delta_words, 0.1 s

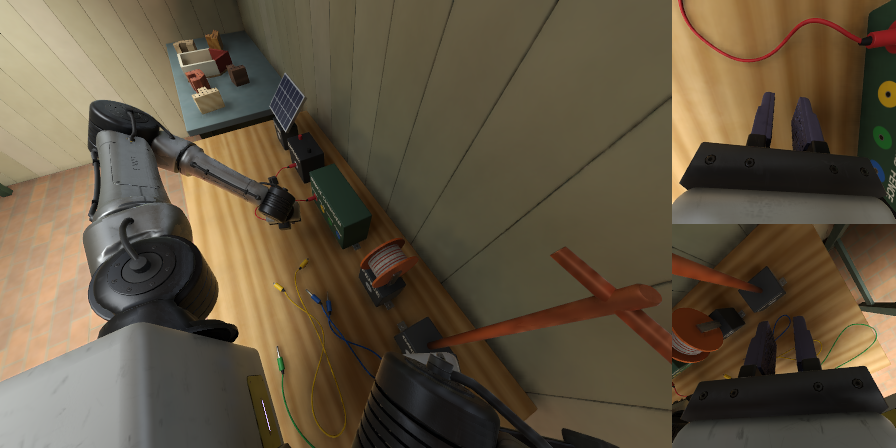R 134 342 -34, 47 88 1, 2 0 -100, 23. L -161 611 416, -6 92 39, 99 0 15, 23. Base. Head 63 57. Camera 680, 0 84 54, 100 0 0

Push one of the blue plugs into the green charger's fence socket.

R right 1 near 2 tipaway 0 L right 1 down 1 near 2 tipaway 0 B500470499
